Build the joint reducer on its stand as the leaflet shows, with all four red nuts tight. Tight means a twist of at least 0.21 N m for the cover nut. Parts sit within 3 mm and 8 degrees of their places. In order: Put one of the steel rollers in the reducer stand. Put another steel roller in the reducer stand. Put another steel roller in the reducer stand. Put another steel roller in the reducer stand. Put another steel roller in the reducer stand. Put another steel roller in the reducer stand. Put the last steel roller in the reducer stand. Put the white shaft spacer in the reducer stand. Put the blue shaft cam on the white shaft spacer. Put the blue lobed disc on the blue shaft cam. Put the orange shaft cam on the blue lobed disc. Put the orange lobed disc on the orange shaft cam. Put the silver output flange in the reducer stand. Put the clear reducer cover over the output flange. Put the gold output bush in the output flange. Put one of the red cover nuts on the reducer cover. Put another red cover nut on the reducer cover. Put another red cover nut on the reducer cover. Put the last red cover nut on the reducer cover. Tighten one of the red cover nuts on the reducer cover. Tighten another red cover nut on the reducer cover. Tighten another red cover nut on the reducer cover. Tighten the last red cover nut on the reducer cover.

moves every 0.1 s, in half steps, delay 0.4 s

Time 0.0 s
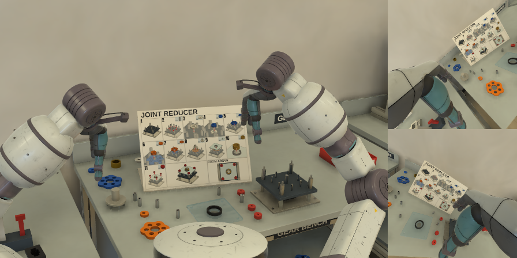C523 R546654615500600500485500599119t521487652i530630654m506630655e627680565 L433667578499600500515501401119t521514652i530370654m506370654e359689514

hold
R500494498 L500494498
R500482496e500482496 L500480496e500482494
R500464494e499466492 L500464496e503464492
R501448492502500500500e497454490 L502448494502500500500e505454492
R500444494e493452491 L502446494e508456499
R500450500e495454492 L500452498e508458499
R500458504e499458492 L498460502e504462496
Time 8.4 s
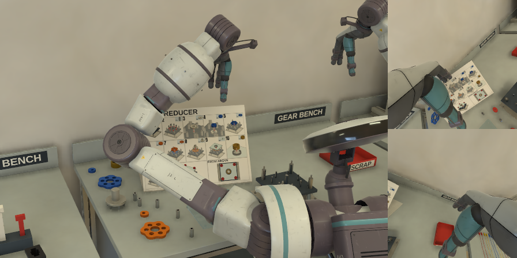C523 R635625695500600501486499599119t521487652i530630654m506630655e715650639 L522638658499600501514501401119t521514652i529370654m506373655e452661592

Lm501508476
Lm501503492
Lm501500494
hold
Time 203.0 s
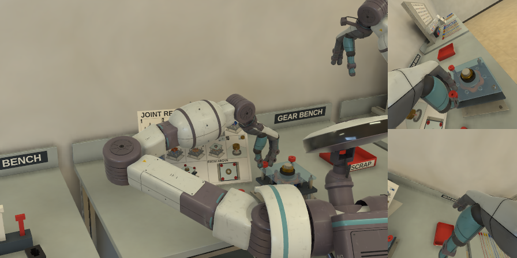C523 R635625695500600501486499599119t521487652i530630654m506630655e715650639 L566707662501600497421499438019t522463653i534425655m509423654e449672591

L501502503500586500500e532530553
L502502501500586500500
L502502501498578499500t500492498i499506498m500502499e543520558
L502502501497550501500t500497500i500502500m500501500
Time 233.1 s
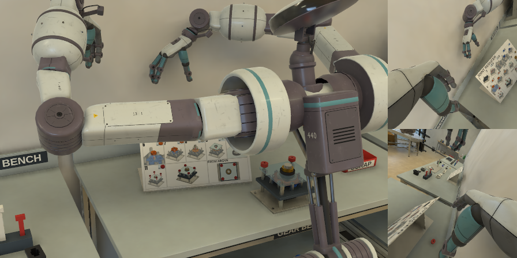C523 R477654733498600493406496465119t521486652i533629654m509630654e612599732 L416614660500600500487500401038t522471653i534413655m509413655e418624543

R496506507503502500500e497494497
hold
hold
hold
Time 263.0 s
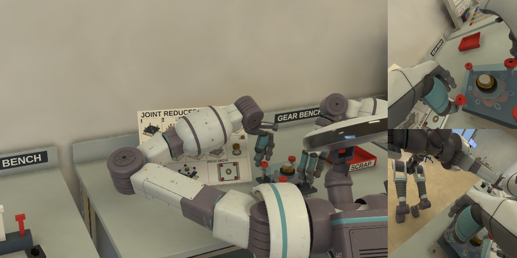C523 R603707639498600499430498429032t524533653i534586655m509586654e725682641 L565707671501600501454502411037t518471653i534414655m509414655e452684600

R482500500t494498500 L520500505t506499500
R483500503t496495501 L519500502t506502501
R483502508t496494501 L519502498t505504501
R485502513t497494501e488490507 L518502495t503506501
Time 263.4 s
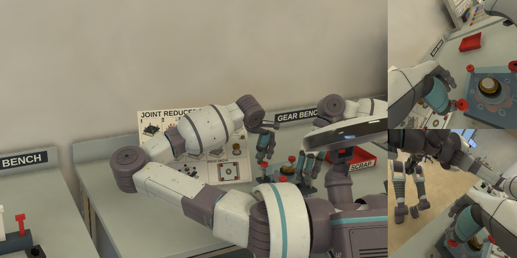C523 R600707637499600498430498429030t522536652i534586655m509586654e723682643 L568707674501600501454502411030t519465652i534414655m509414655e454684603

R487502514t497493501e488494507 L518502491t503507501
R490500517t497492501e490498506 L514502489t501508501
R493502519t498491501 L511502485t500508501
R499502521 L508502484t499509501
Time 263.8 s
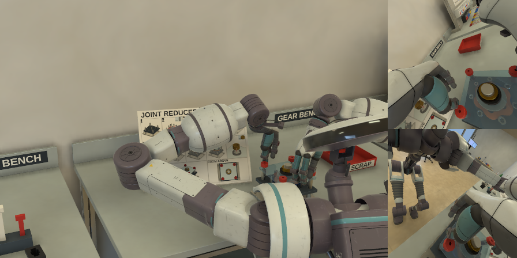C523 R597707638499600498430498429031t521535652i534586655m509586654e720681645 L572707674501600501454502411030t524464653i534414655m509414655e456683606

R501502521t500491501 L504502482t497509501
R504502520t501490501 L501502483t496508501
R508504517t502490501 L499502484t495509501
R510502516t504491501 L494502484t494508501
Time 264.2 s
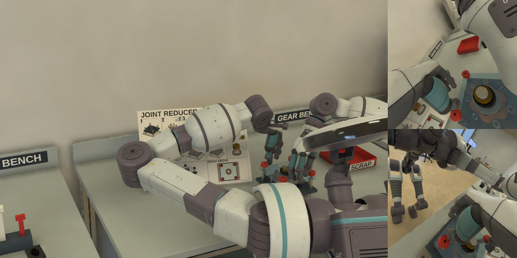C523 R595707641499600498430498429032t519533652i534586655m509586654e718681646 L574707672501600501454502411033t526467653i534414655m509414655e457683607

R511502514 L492502483t493508501
R512500512t505496501 L492502485t493506500
R513500510t506499501 L491500487t494504500
R514500507t506501501 L488500488t495501500
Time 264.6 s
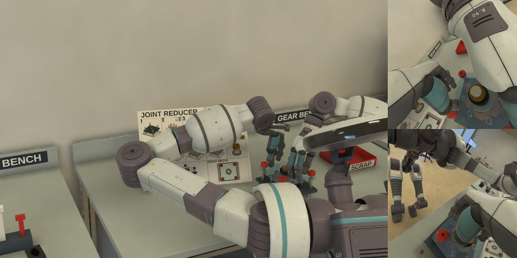C523 R596707645498600498430498429039t517527653i534586655m509586654e718682646 L574707668501600502455502411037t525471653i534414655m509414655e456683606

R515500505t505503501 L487500490t495499500
R514500502t504504500 L486500493t495498499
R515500501t504505500 L485498495t497496499
R516500499t504505500 L484500497t498496499
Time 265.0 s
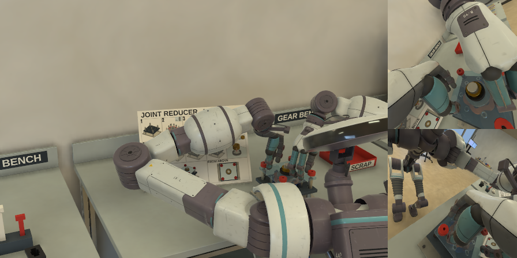C523 R598708647498600498430498429043t520523654i534586655m509586654e720682645 L573707666501600502455502411041t522476654i534414655m509414655e454683604

R515500496 L485500499t498495499
R515500492t504505499e514492489 L486500502t499495499
R513502491t504505499e514490489 L485500504t500494499
R510500487t504506499e511496492 L486498507
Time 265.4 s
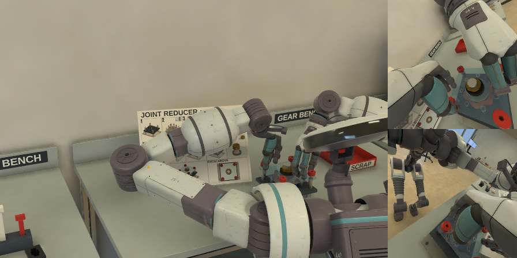C523 R601707647498600499430498429040t521526654i534586655m509586654e722683644 L570707664501600502455502411041t519475654i534414655m509414655e452683601

R509500486t503506499 L487500509t501494500
R507500486t502507499 L490500513
R505500485 L492500512t501494499
R501500483t500507498 L494500513t502494499
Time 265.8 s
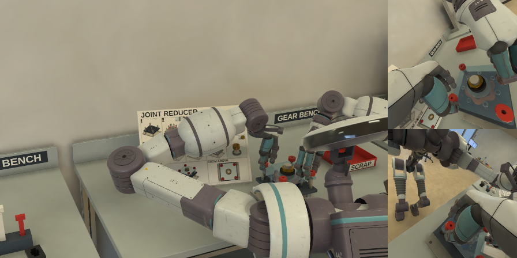C523 R604708646498600499430498429039t523527654i534586655m509586654e725682642 L567707664501600501455502411038t519472653i534414655m509414655e451684599

R499500484 L495500515
R496500485t499507498 L499500517t502493499e503492504
R493500486t498506499 L501500516e507492508
R491498487t497506499 L504498515
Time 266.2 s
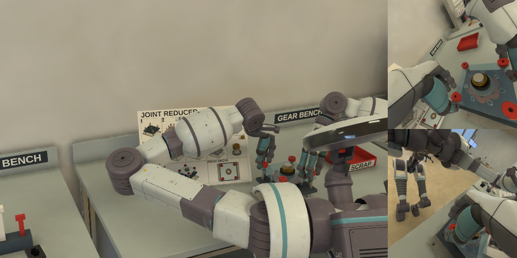C523 R605708643498600499430498429037t524528654i534586655m509586654e726682641 L565707667501600501454502411038t520472653i534414655m509414655e450684598

R488498488 L507500514t503493499
R487500490t496504499 L510500516t504493499
R486500491t495502500 L511500514t505493499
R486500493t494501500 L515500511
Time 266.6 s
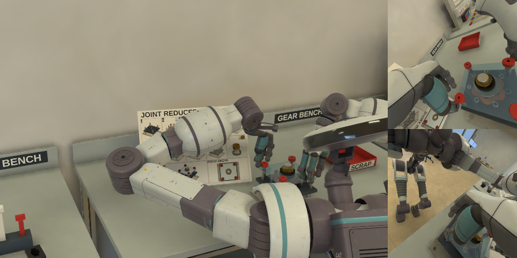C523 R605708640499600499430498429035t525531653i534586655m509586654e726682641 L565707669501600501454501411037t519471653i534414655m509414655e451684599

R485500495t494500500 L515500510t506497500
R483500499t493498500 L518500509
R481500502t494497500 L520500505t506501501
R480502504t494496500e484492510 L520502500t506503501
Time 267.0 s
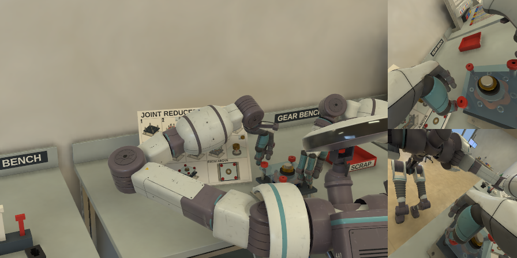C523 R602708638499600499429498429031t524534653i534586655m509586654e725682642 L566707673501600501454502411032t519466652i534414655m509414655e452684601

R483502508t494494501 L518502500t505505501
R490502506t495493501 L512502497t504507501
R496502505t496492501 Lt503508501
Rt497492501 Lt502509501
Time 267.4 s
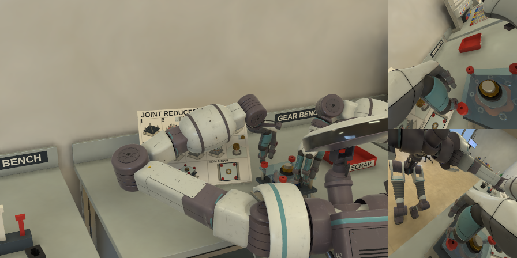C523 R599707637499600498429498429030t522535652i534586655m509586654e722681644 L569707674501600501454502411029t521463652i534414655m509414655e455684605

Rt498491501 Lt501510501
Rt498491501 Lt500510502
R499502506t499490501 L502502496t500511502
R495502511t499489501 L508502493t499512502
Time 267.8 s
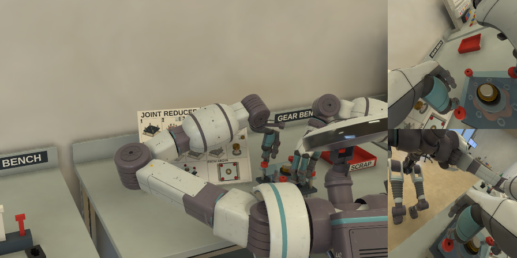C523 R597707638499600499430498429032t519534653i534586655m509586654e720681645 L571707674501600502454502411030t524464652i534414655m509414655e456683606

R492502516t499489501 L512504488t499513502
R493502519t498488501 L514504485t499514502
R497502521 L510504483t500515502
R499504521t499487501 L507504481t499516501
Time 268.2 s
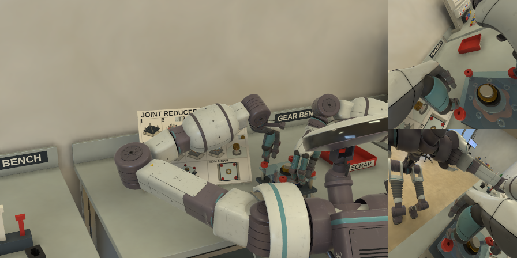C523 R597707638498600499430498429032t521533653i534586655m509586654e720681645 L572707674501600502454502411031t523465653i534414655m509414655e456683606

R503504521t500486501 L503504479t498516501
R507504519t502486501 L500504480t496515501
R510502516t504488502 L497504483t494513501
R509502513t506493501 L493502486t493508500
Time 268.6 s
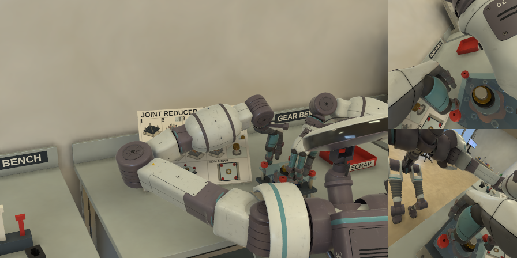C523 R595707641498600499430498429033t518532653i534586655m509586654e718681646 L574707671501600502455502411033t525468653i534414655m509414655e457683607

R509500513t506498501 L492502485t493503500
R510500511t506501500 L492500485t494499500
R513500510t506503500 L491500487t494497499
R514500507t505505500 L490498489t496494499e491494487
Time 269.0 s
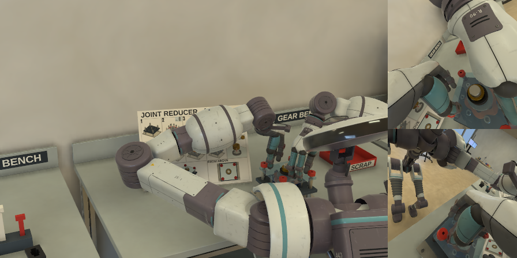C523 R597708645498600498430498429045t518520654i534586655m509586654e718682646 L574707667501600502455502411046t523480654i534414655m509414655e456683606

R515500505t504506500e513494491 L489500490t498493499e491494487
R514500502t503506500 L487500494t498493499e491498487
R515500501t503506500 L485500495t499494499e493502488
R515500496t503506500 L483500499t499494499e493502488
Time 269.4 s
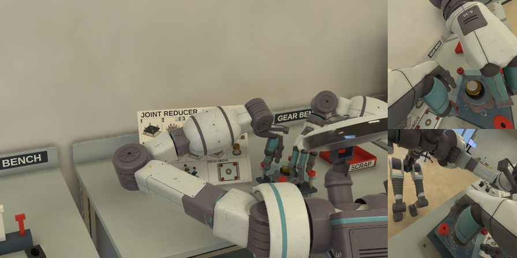C523 R599708647498600498430498429043t522523654i534586655m509586654e720683645 L572707665501600502455502411043t519477654i534414655m509414655e454683603

R514500493t503506499 L484498501e491500487
R513500491t503506499 L485498504t498495500
R511500490t503506499 L484500506
R510500487t503507499 L485500508t498495500
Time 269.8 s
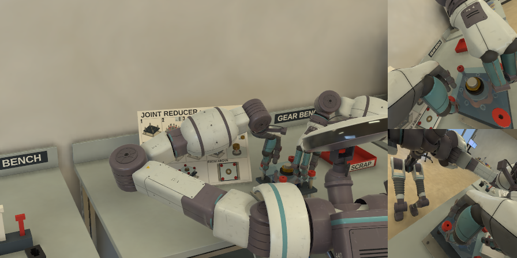C523 R602708647498600499430498429039t522527654i534586655m509586654e722682644 L570707664501600502455502411038t521473653i534414655m509414655e452683601

R509500486 L486500511t499494499
R505500485t503508499 L490500513
R503500484t502508499 L491500514
R501500483 L495500515
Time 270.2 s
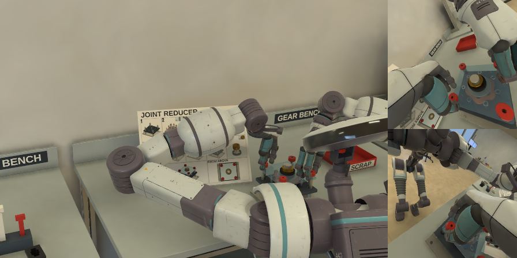C523 R605708646498600499430498429039t522527654i534586655m509586654e725683642 L566707665501600501455502411038t520472654i534414655m509414655e450683598

R497500483t499508498 L497500516t500494499
R494500484 L499500515t501494499
R492500485t498507498 L501500516
R490498489t497505499 L506500516t503494499
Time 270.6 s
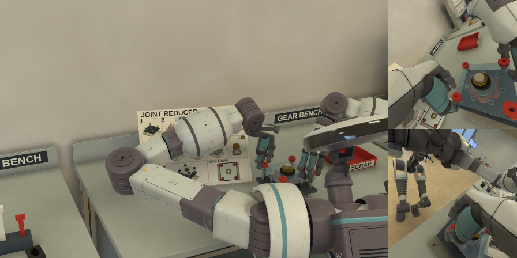C523 R606708643498600499430498429037t524529654i534586655m509586654e726683641 L565707667501600501454502411037t519471654i534414655m509414655e450684598

R487498490t496504499 L508500515t504494499
R486500491t495502500 L511500514
R486500491t494501500 L511500514t505495499
R486500493t494500500 L515500511t506496499
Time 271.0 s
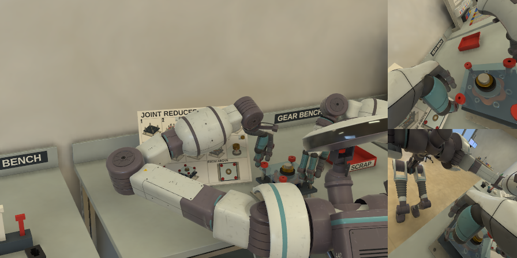C523 R605708640499600499430498429032t525533652i534586655m509586654e726683641 L565707670501600501454502411036t518470653i534414655m509414655e451684599

R484500497t493499500e488488507 L515500510
R480500500t494498500e487490509 L519500507t507499500
R481500502t493496500 L520500505t507501501
R482502505t494495500 L520502500t506503501
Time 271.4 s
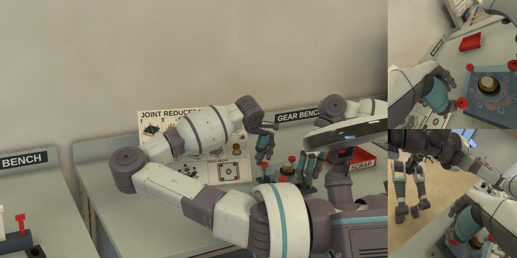C523 R602708638499600498429498429031t524535653i534586655m509586654e724682642 L567707673501600501454502411032t519466652i534414655m509414655e453685602

R482502509t495494500 L519502498t505505502
R485502513t496493501 L519502493t504507502e509488509
R488502516t497492501 L518502491t503508502e507492508
R491502518t498491501 L515502487t502509502e507498508
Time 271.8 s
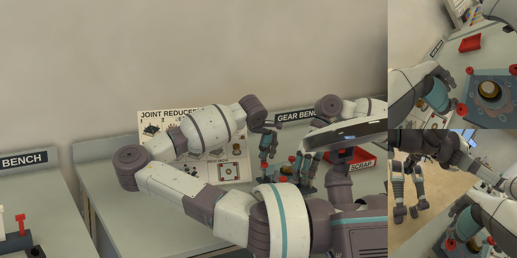C523 R598708638499600498429498429031t520535652i534586655m509586654e722681644 L570707674501600501454502411029t522463652i534414655m509414655e455684605

R495502520t499491501 L511504485t500509501e503500504
R498502519t500490501 L508502484t498509501
R502502519t501490502 L504502482t497509501
R505504518t502490502 L500502480t496509501
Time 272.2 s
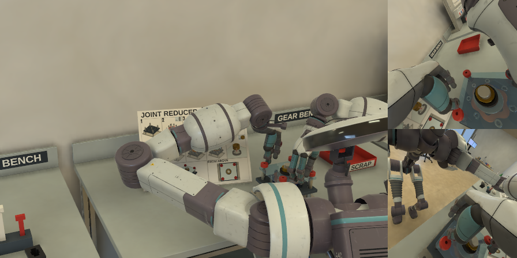C523 R596708640499600498430498429032t518534652i534586655m509586654e719681646 L573707672501600501454502411032t526466653i534414655m509414655e457683607

R508502517t503491502 L499502484t495509501
R510502516t505493501 L496502485t494508501
R511502514t506495501 L493502486t493507500
R512500512t506498500 L492502485t493504500
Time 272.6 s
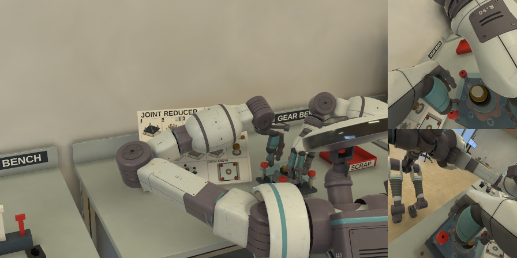C523 R596708643498600499430498429036t516529653i534586655m509586654e718681646 L574707669501600502455502411035t526469653i534414655m509414655e457683607

R512500508t506499500 L489502486t494502499
R514500507t506501500 L487500490t494500499
R515500505t505502500 L488500492t495499499
R514500502t505503500 L487500494
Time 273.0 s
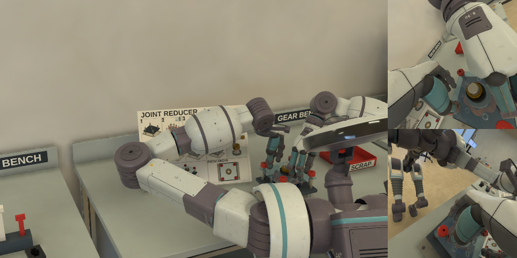C523 R597708646498600498430498429042t519524654i534586655m509586654e719682646 L574707666501600502455502411041t523475654i534414655m509414655e455683605

R515500501t504504500 L485500495t496497500
R515500496t504505500e513496491 L484500497t497496500
R514500493t504505499e514490489 L485500499
R513500491t504506499e513498491 L486500502t500495499
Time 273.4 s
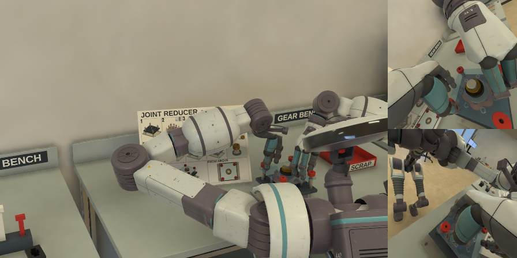C523 R600708647498600498430498429041t521525654i534586655m509586654e721683645 L571707664501600502455502411041t520475653i534414655m509414655e453683602

R511500490t503506499e511498492 L486500507
R510502489t502507499e510504494 L485502508t501495499
R507498490e507500494 L489498508
Rt501507499 L494500504t501495499
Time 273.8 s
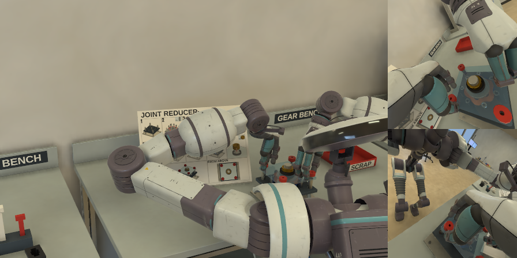C523 R604708646498600499430498429039t523526654i534586655m509586654e724682643 L568707664501600502454502411039t519473653i534414655m509414655e451683599

Rt501508499
R499500497t500508499 L499500502t501495500
R499500497 Lt501495500
Rt499508499
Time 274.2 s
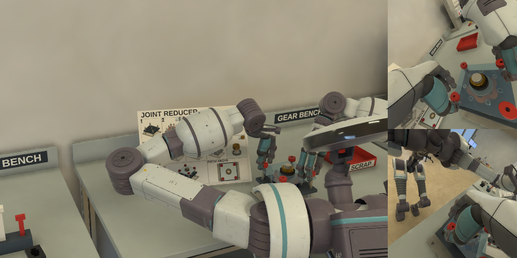C523 R605708645498600499430498429038t523527653i534586655m509586654e725683641 L566707665501600501454502411038t520472653i534414655m509414655e450684598

R498500495 L500500504t501494499
R501500489t499508499 L496500509
R501500485t499509499 L494500513t501493499
R499500484 L495500515
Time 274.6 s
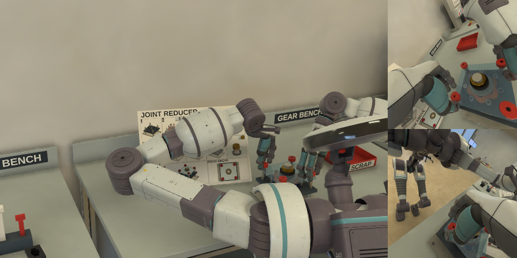C523 R605708645498600499430498429037t523528653i534586655m509586654e725683641 L566707665501600501454502411038t521472654i534414655m509414655e450684598

R496500485 L497500516
R492500485t499510498 L500500518t501492499
R490500484t498509498 L503500517t502491498
R488500488 L506500516
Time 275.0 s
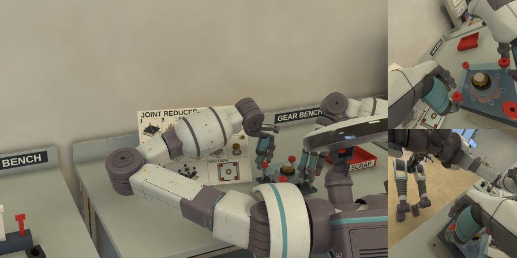C523 R606708642499600499430498429037t523529654i534586655m509586654e726683641 L565707667501600501454502411038t521472654i534414655m509414655e450684598

R487500490t496506498 L508500515
R486500491t495502499 L511500514t505494499e511494514
R486500491t495500499 L512500512e508492511
R486500493t494498500 L515500510t505497500
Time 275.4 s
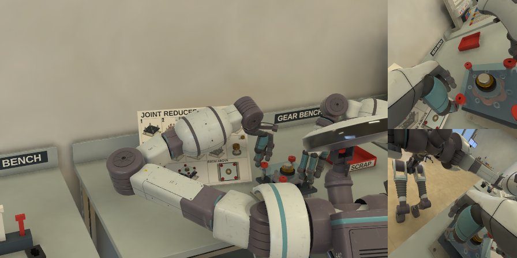C523 R604708640499600499429498429030t524535653i534586655m509586654e726683641 L565707670501600501454502411035t519469653i534414655m509414655e451685599

R484500497t494496500 L516500508t506499501
R482502500t495495501 L519502507t505501501
R481502502t496493501 L520502505t505504501
R482502505t497492501 L520502500t505506501
